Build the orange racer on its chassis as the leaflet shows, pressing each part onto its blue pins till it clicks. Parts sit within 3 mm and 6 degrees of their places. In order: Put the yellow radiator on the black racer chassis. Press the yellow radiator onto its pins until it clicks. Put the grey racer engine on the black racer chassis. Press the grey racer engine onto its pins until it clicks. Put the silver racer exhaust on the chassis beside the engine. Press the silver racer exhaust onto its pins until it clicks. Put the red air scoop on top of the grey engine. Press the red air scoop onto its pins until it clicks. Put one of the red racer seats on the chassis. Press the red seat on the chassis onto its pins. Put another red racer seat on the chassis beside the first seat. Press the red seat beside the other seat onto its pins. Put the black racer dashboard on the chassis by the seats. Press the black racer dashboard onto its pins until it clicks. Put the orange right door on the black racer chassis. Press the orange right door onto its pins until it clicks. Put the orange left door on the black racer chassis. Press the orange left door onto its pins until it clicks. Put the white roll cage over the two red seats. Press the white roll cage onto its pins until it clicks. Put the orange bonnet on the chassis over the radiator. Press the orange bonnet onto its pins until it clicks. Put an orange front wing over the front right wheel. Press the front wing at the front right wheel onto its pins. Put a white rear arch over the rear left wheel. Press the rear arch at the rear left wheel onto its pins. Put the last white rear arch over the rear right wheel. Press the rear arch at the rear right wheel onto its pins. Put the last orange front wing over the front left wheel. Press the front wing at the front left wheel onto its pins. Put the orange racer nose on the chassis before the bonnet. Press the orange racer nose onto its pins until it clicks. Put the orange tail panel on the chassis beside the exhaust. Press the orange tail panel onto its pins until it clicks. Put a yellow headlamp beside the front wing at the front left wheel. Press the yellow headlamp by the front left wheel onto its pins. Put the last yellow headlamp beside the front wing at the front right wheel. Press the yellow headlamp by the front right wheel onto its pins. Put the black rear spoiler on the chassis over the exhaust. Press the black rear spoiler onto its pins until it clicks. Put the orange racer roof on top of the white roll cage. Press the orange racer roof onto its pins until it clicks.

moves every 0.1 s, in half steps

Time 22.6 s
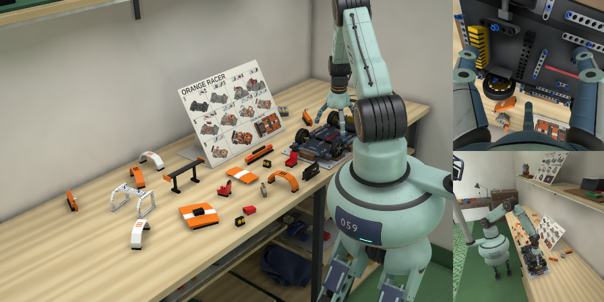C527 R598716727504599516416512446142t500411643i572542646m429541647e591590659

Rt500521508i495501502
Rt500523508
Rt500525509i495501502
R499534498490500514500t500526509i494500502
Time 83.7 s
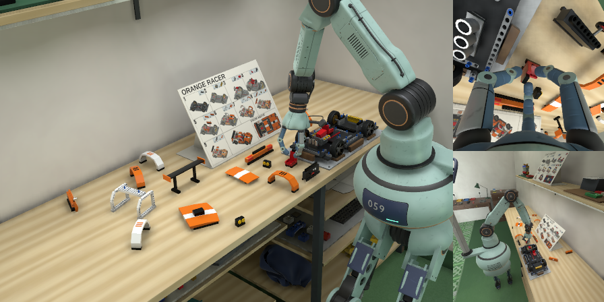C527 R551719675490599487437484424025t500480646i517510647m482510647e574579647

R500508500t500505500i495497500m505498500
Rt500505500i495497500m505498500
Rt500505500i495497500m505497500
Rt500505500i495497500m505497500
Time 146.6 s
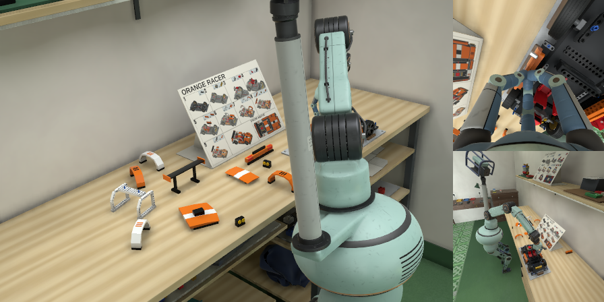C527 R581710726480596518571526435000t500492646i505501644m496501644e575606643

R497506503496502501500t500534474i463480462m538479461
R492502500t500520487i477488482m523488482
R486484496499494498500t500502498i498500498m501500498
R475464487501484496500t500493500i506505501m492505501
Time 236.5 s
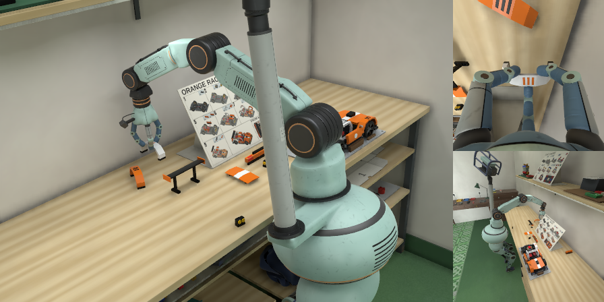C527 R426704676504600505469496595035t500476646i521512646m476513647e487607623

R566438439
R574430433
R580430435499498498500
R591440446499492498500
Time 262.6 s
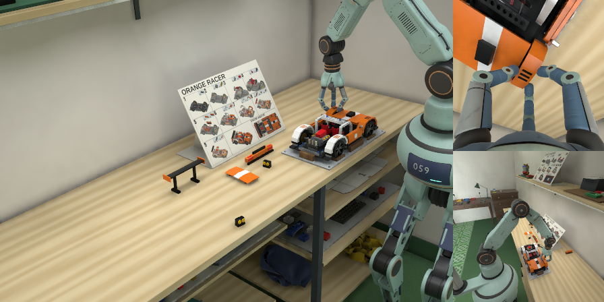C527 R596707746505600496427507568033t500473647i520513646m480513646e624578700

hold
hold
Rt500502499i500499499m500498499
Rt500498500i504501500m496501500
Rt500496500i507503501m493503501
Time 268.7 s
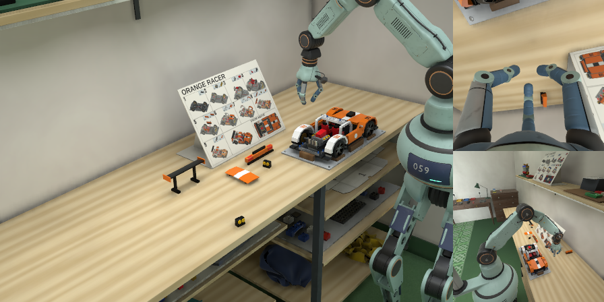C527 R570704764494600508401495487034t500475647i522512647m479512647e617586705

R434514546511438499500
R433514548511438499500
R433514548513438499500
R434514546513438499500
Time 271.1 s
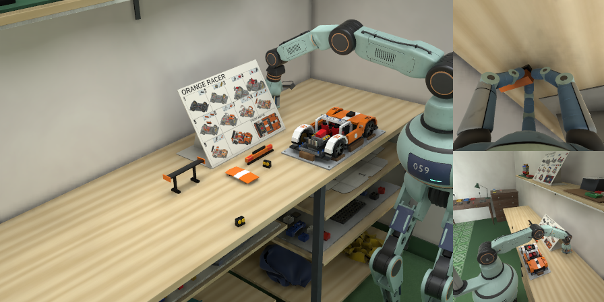C527 R535724789484597518467512406014t500484646i511506644m487509646e602630721

hold
Rt500505498i498499499m505494497
Rt500504499i499500500m504495498
Rm503495498
R500500500t500504498i499499499
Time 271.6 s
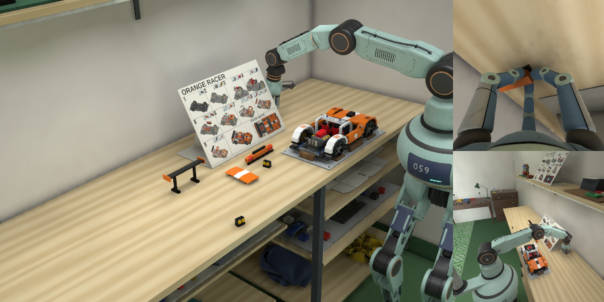C527 R535724789484597518467512406014t500484646i511507645m487509646e602630721

R500492500
R500486500
R500488500
hold
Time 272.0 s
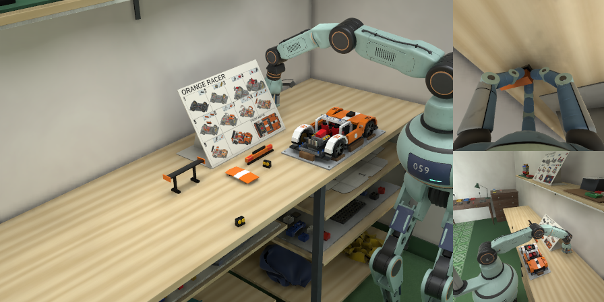C527 R535722789484597518467512406014t500484646i511506644m487508646e602629721

hold
Rm503494498
R502500499t500506498i497498499m505493497
R519496491t500511495i491495495m511490493
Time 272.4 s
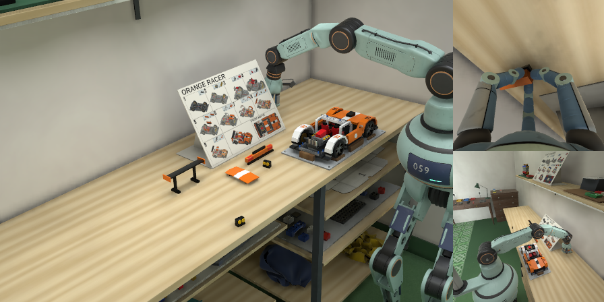C527 R535722789484597518467512406014t500483646i511506644m486508646e602628721

R538494481t500514493i488493493m515488490
R558494470i490494494m514488491
R568498465t500512494i491495495m513489492
R573500462i491494494m513488491
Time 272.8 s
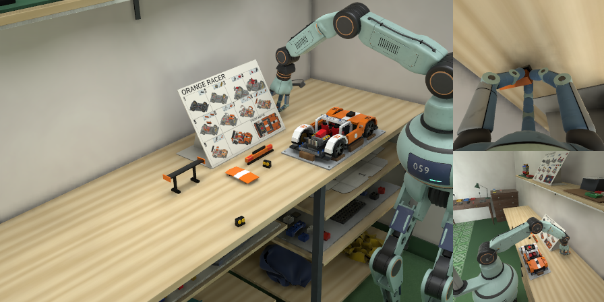C527 R546721783484597518467512406012t500484646i509505643m487507646e605613717

R572500464t500514493i489493493m515487490
R568504465t500515492i487492492m517486489
R558508470t500511495i493495496m511489493
R536512481
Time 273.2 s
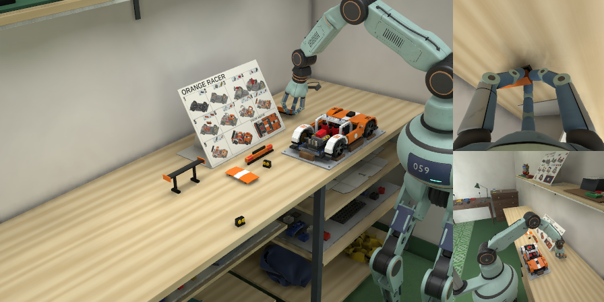C527 R561722776484597519467512406011t500484646i508505643m487507646e610601714

R519516491t500509496i495497497m509492494
Rt500503498i498499499m503497498
R502504499t500499500i501500500m499501500
Rt500497500i502501500m498501500
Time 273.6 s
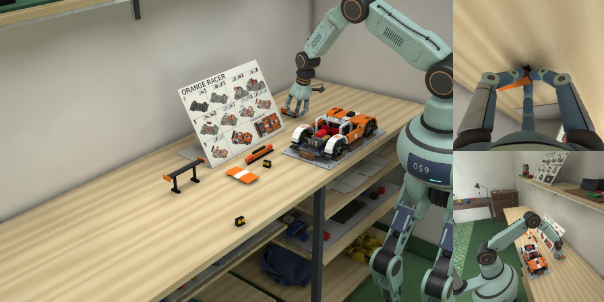C527 R563724775484597518467512406013t500483646i509505644m486507646e610601714

Rt500496500i504502500m496502500
Rt500490500i511507502m491505500
Rt500492500i511507502
Rt500495500i509506502m495504500
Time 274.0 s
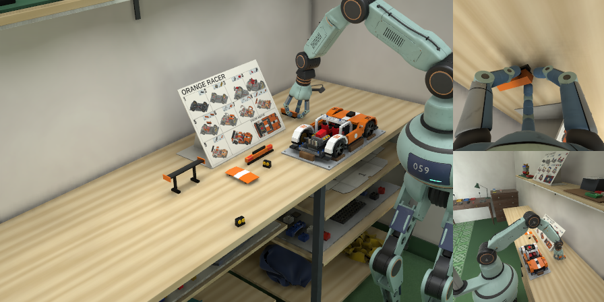C527 R563724775484597518467512406032t500474646i518510645m478512646e610601714

hold
hold
R500498500
R503482497
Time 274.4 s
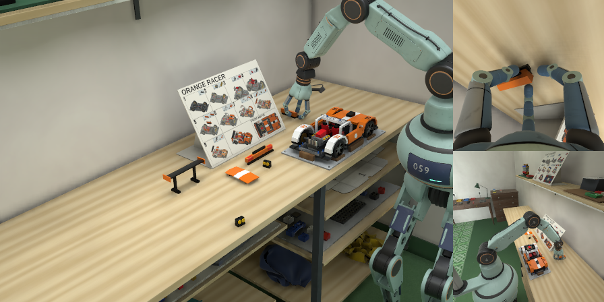C527 R563724774484597518467512406037t500473646i522513646m477514646e610601714

R505466495t500494500i507504500m494503500
R504464501496508499500t500482500i517510500m484509500
R499470510490516497500t500471500i526515500m475514500
R495480519486524496500t500469500i528516500m472516500
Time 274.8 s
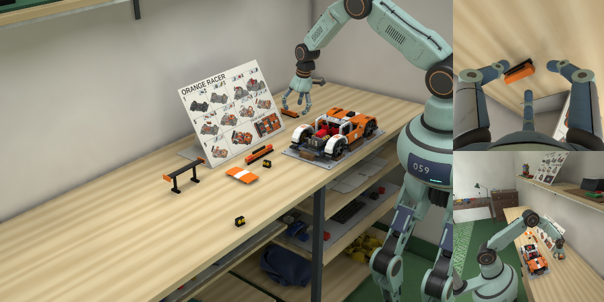C527 R564717775486598516462509408070t500456647i537521647m463521647e612597713

R495490526487528494500
R495492528487530494500
R493492527488530492500
R493494527486530492500
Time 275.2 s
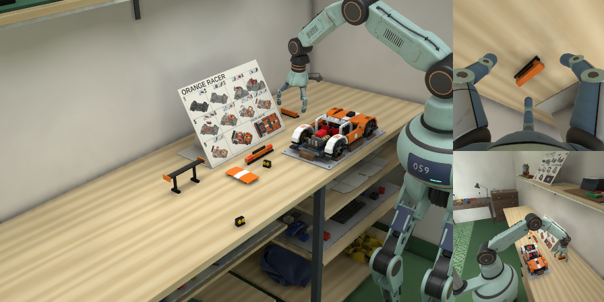C527 R563715780493599508443503418113t500436647i556532646m444532647e612604718

R493494527488530492500
R494494523489526493500
R495494517493520494500
R497498510497512497500
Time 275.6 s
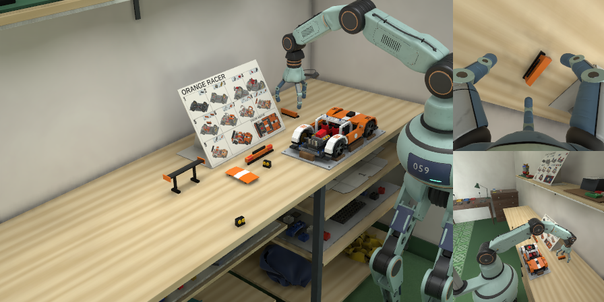C527 R562713785500600500427500432114t500435647i556533646m444533646e611613723

hold
hold
R499520502
R499542504500500500500t500509500i494496500m505497500
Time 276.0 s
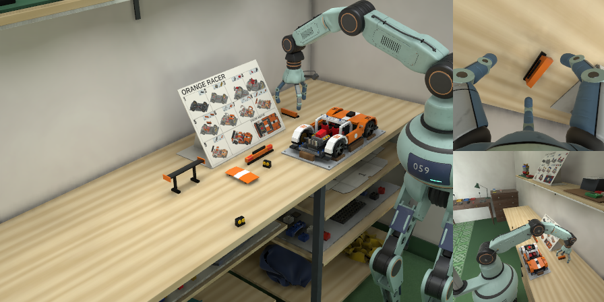C527 R562716785500600500426500432114t500436647i556533646m444533646e610614724

R499550504t500514500i489493500m511494500
R499542502t500512500i489494500m511494500
R500526500t500499500i497499500m502499500
Rt500502500i492496500m507496500
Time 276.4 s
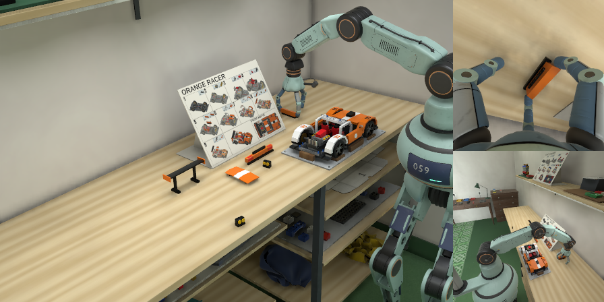C527 R562724786500600500426500432094t500446647i548527646m451528646e609620725

Rt500509499i484491499m516491499
Rt500515499i479488498m521488498
hold
Rt500494500i498503500m503503500
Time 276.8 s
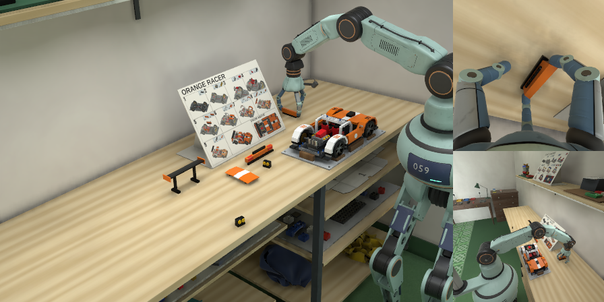C527 R562724786500600500426500432079t500459646i546520646m453521647e609620725

Ri499505500m502504500
Ri499505500m503504500
Ri496505500m505504500
Ri495504500m506503500
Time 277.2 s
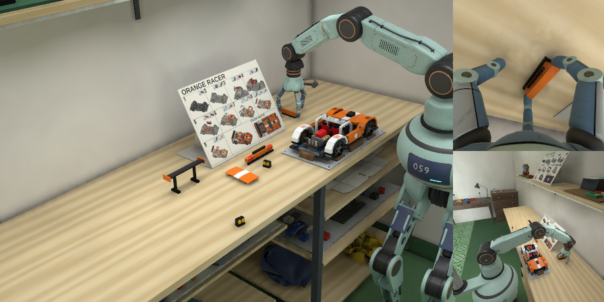C527 R562724786500600500426500432090t500449646i548526646m453526647e609620725

Ri494503500m506503500
Rm506501500
Ri493500500m507500500
R500498500
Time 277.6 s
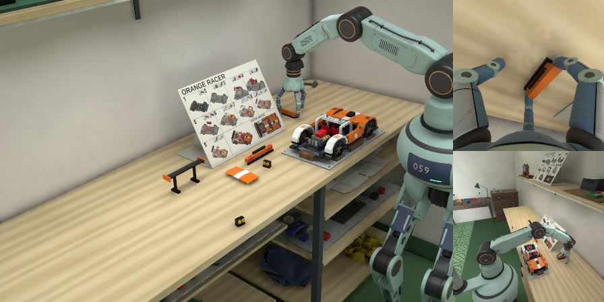C527 R562724786500600500426500432091t500449646i547528646m453528647e609620725

R500480500i492499500m508498499
R500462500i491498500
R500456500i491497500m509497499
R500462500i490497500m509497500
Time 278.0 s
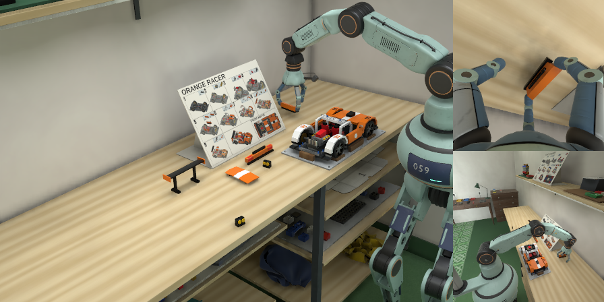C527 R562716786500600500426500432090t500449646i547528646m453527646e610616724

R500478500i490497500
Ri489497500m510497500
Ri489496500
R500500500i489496500m511497500
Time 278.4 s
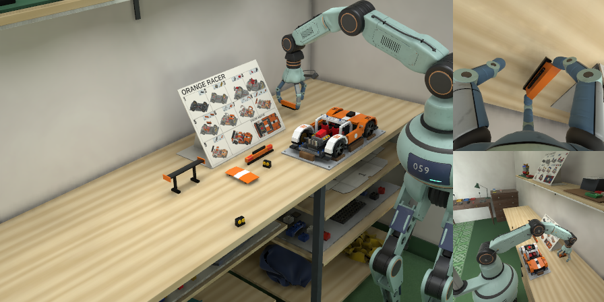C527 R562714786500600500426500432089t500449646i547526647m453526646e611615724

Ri488497499m512498500
hold
R505496497i487498499m513498499
R526484486
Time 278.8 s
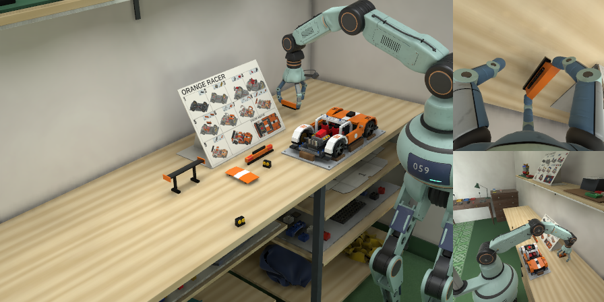C527 R563714785500600500426500432089t500449646i546525647m453526647e611614723

R551468472498498499500i487498499m514497499
R574450458498496499500m515497499
R590442450498496499500i486498499
R598442446498496499500
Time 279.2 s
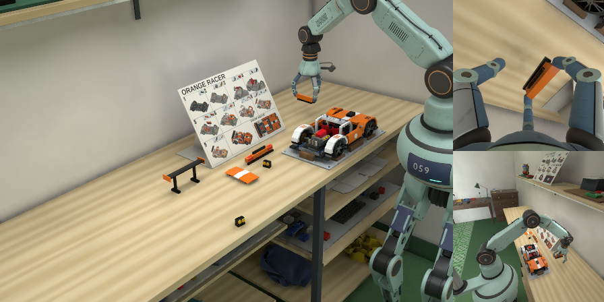C527 R580703776500600499428499431089t500449646i546525647m453526647e618595717

R601448442496496499500i485498499m516497499
R605460442496494499500
R608476440497494497500m517497499
R612490439497494497500i484498499
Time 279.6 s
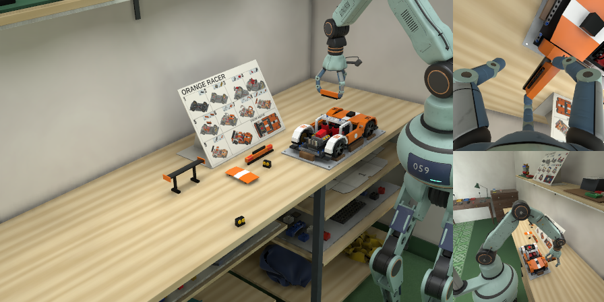C527 R603696763500600498431498428089t500449646i546525647m454526647e631577706

R610502439496494499500m518497499
R603510443496496499500
R590516450497496497500i483498498
R559528466499496498500i482498498m519497498
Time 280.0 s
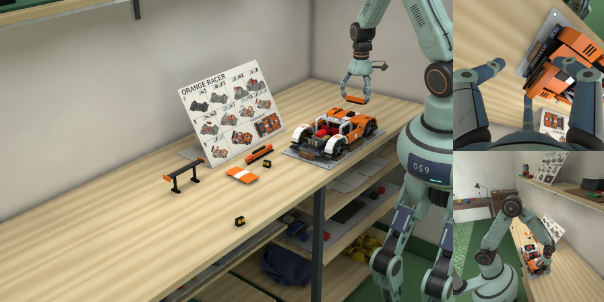C527 R624698751500600496433497425089t500449646i546526647m454526647e640569700

R532536482
R512524493
R502508501i481498498
Rm520497498
R500500500i480498498
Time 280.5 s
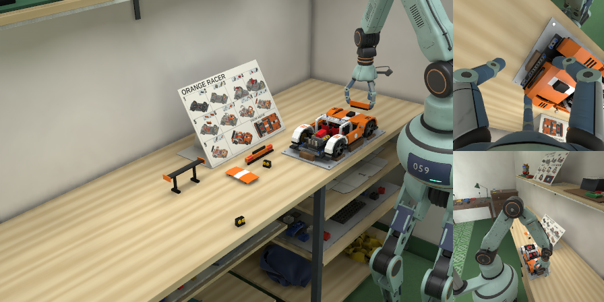C527 R626702750500600496434497425089t500449646i546526647m454526647e640570702

R500504500i480498497
R502522501m521497497
R502538501502502501500i479497497
R502544501m522497497
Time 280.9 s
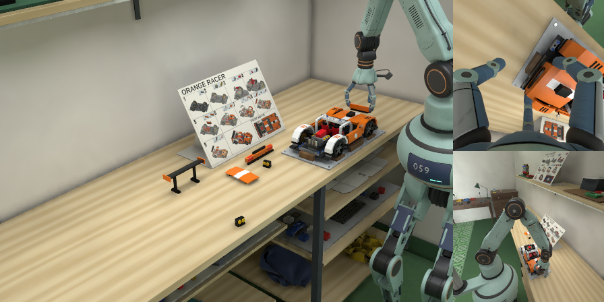C527 R627706750500600496434498425088t500449646i546526646m454525647e639572705

R500540500
R500528500i478497497
R500516500m522497497
R501508498i477497497
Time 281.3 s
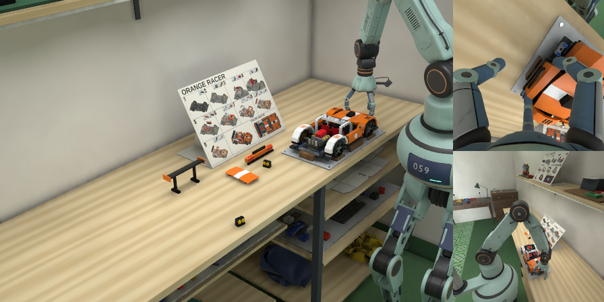C527 R627714750500600497433498426088t500449646i546526646m454525647e637575709

Rm523497496
Ri477497497
R500500500i476497497m524497496
Rt500492501i483501499m517501499
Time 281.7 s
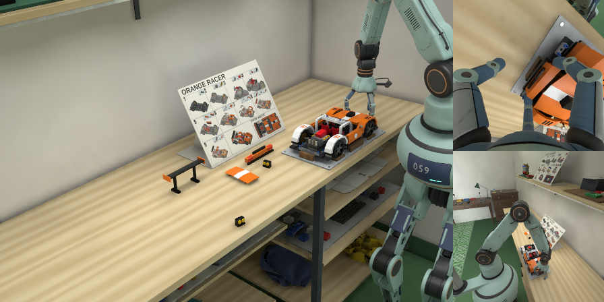C527 R627714750500600497433498426089t500449646i546526646m454526646e637575709

Rt500491500i485502499m515503499
Ri486502500m514504500
Rt500497500i487502500m513503500
Ri488502500m512503500
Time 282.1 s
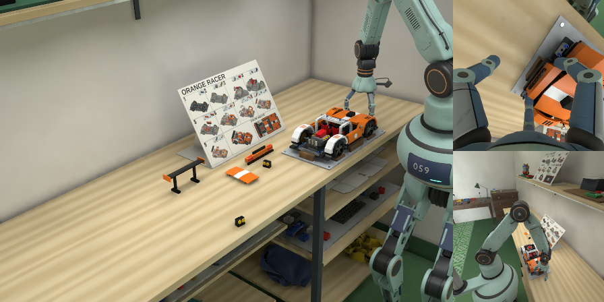C527 R627714750500600497433498426097t500440647i546529647m453529647e637575709

Ri489501500
Ri490501500m511502500
Ri491501500m510502500
Ri492501500m508502500
Ri493501500m507502500
Ri494501500m506502500
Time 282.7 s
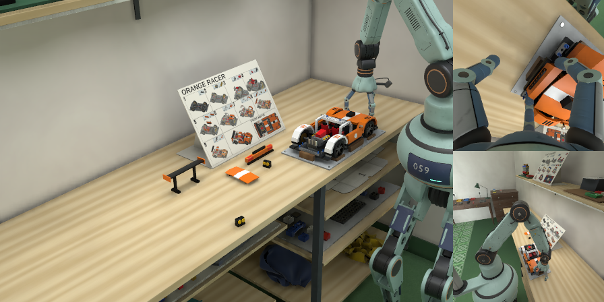C527 R627714750500600497433498426098t500440647i547530647m453530647e637575709

Ri495501500
Ri496501500m505502500
Ri497502500m504502500
Ri498502500m503502500
Rm502502500
Ri499501499m501502499
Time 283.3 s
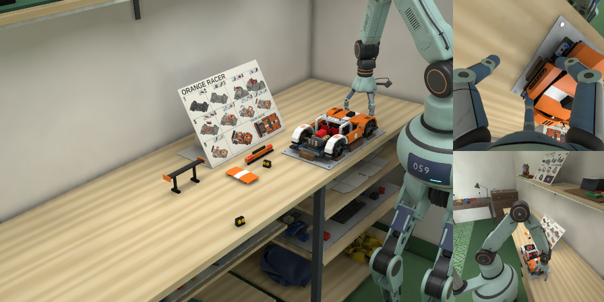C527 R627714750500600497433498426099t500440647i548530647m453530647e637575709

Ri500501499m500502499
Ri501501499m500502499
Ri501501500m499501500
Ri502501500m499501500
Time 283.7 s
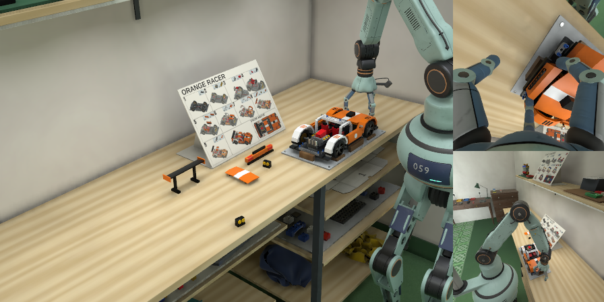C527 R627714750500600497433498426101t500440647i549531646m451531646e637575709

Ri502500500m499500500
Ri503499500m498500500
Rm498499500
Rm498499500
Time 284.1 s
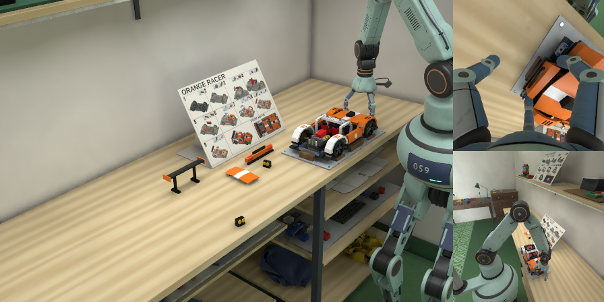C527 R627714750500600497433498426103t500440647i552530646m449531646e637575709

R501500502
hold
R503500503
hold
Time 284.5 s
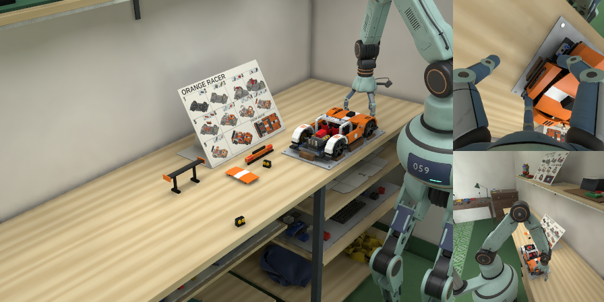C527 R627714750500600497433498426104t500440647i552530646m449530646e637575710

hold
R500498500
R500488500
R500476500
R500472500
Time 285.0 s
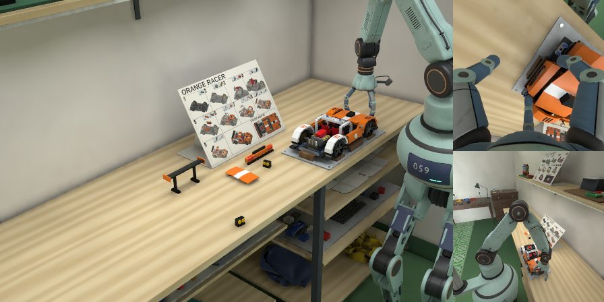C527 R627711751500600497433498426104t500440647i552530646m449530646e638574708

R500476500
R500486500
hold
hold
Rm499500500
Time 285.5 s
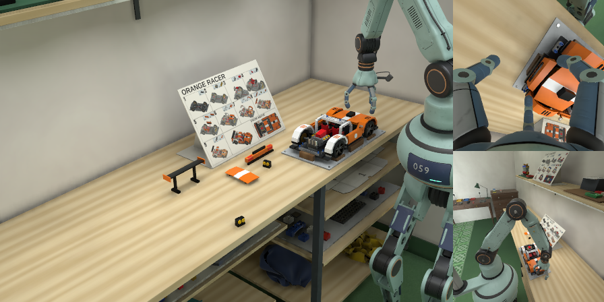C527 R627708751500600497433498426104t500440647i552530646m449530646e639572706

Rt500492500i507504500m492504500
Rt500475495i522513496m478513496
Rt500461487i535520488m465520488
Rt500463483i535520483m465520483
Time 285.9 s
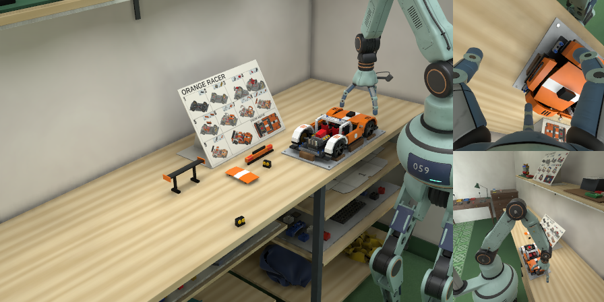C527 R627708751500600497433498426142t500416642i572541643m428542643e639572706

Rt500475485i524514485m476514485
hold
hold
hold
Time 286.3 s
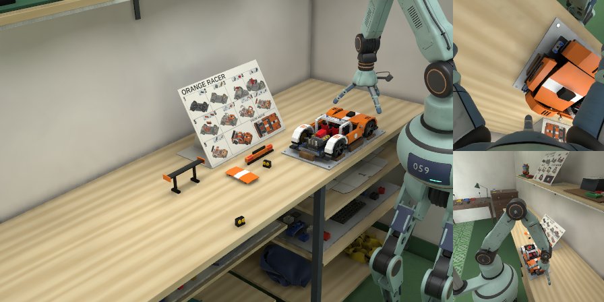C527 R627708750500600497433498426142t500391628i595555629m405555629e639572706

R498500499500502500500
R483500493499508502500
R465500484496518505500
R448498478492526506500
